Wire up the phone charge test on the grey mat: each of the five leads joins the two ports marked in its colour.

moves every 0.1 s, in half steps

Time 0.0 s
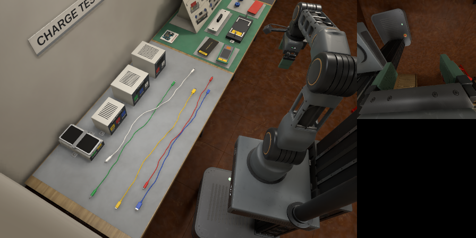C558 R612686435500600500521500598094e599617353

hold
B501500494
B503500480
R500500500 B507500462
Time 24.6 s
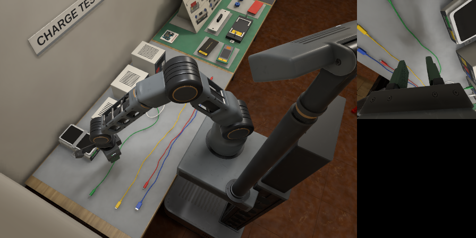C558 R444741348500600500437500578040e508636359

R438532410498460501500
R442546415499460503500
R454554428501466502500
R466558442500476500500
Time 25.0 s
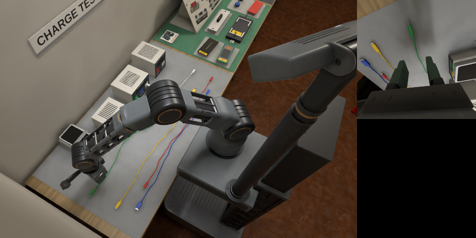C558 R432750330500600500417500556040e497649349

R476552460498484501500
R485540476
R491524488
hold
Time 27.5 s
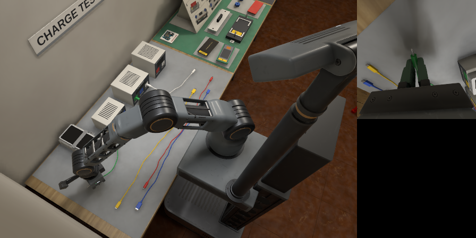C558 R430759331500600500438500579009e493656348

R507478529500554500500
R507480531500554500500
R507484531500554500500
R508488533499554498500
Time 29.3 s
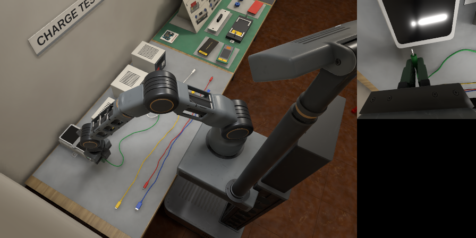C558 R432758354500600500547500588009e494650361

R497500503
R493500505
R491500505
R491498505
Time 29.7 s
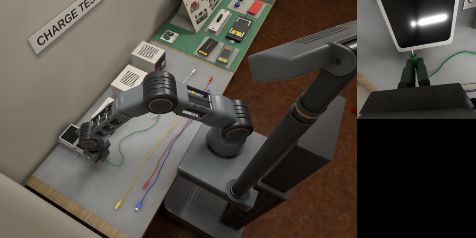C558 R431758355500600500547500588009e494651361

R491498505
R491500505
R489500506
R489500506
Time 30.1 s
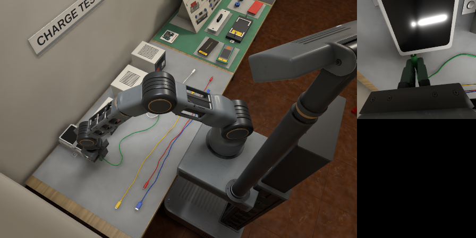C558 R430758355500600500547500588009e493652362

R489500506
R488500507
R484500508
R482500509
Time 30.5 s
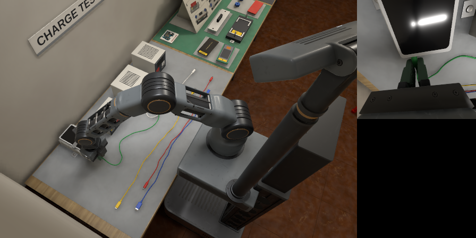C558 R428758356501600499547500588009e492653362

R484500508
hold
hold
R491500504
R494500502
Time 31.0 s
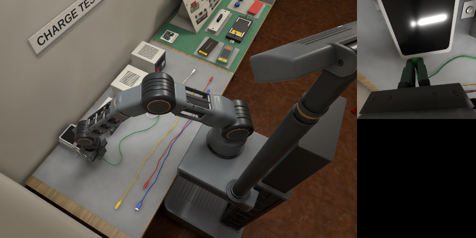C558 R428758356501600499547500588009e492653362

R498500501
R502500499
R504500499
hold
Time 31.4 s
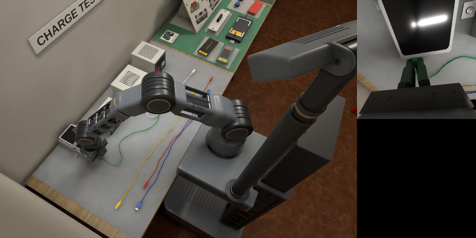C558 R428758356500600500547501588009e493652362

hold
R500500500
hold
hold
hold
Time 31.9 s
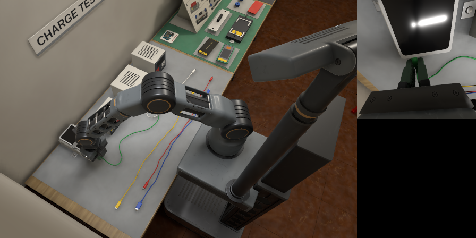C558 R428758356500600500547500588009e492652362

R502500499500500500514
hold
hold
hold
hold
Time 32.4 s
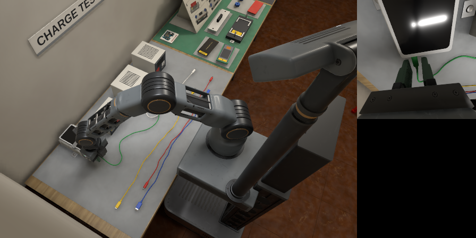C558 R428758356500600500547500588023e493652362

R499498503
R504494500
R518478496
R535458496500498500517
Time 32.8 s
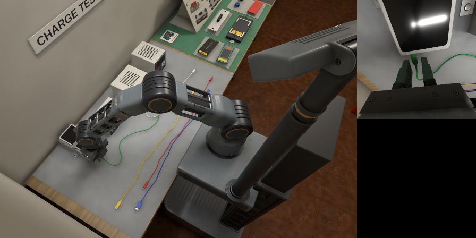C558 R430756356500600500547500588023e494650362

R554440507
R571436525500502500500
R580446547500510500500
R580462564499518498500
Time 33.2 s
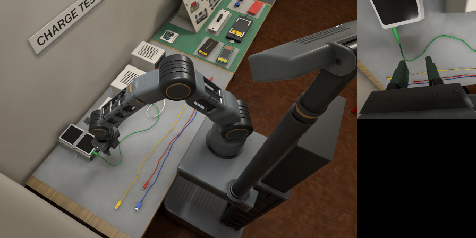C558 R442744359499600500548501588039e507635364

R576478578499526498500
R573488586501534497500
R570496589501536497500
R566502591500536500500
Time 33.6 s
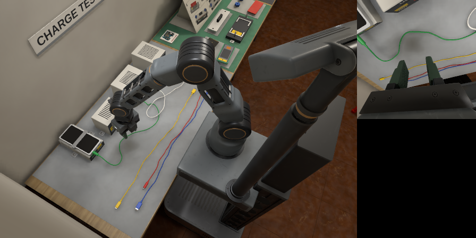C558 R461739378500600500568501573040e519627372

R565504593500538500500
R566502595502538499500
R564502596502536499500
R564502596501536497500
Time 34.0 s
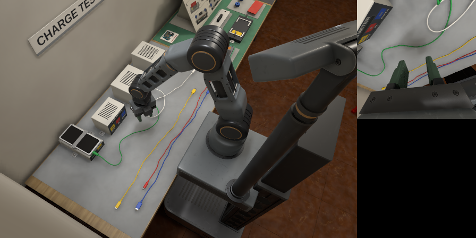C558 R475740398499600500586501552040e527624379

R564502596501538497500
R564502598500538500500
R562502598500536500500
R560502597502536499500
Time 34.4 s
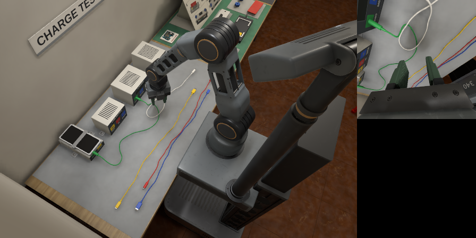C558 R490740419499600499597501526040e532624387

R561502599502538499500
R561500599502538499500
R559500600501536497500
R559502600501536497500
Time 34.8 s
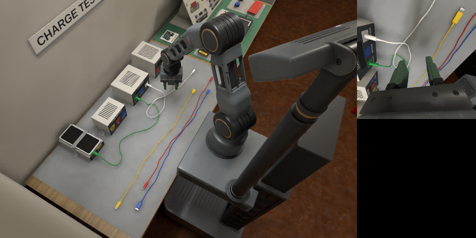C558 R503740440499600499600501498040e536626396

R559506600502538499500
R559510600500538500500
R558518598500538500500
R557528594502536499500
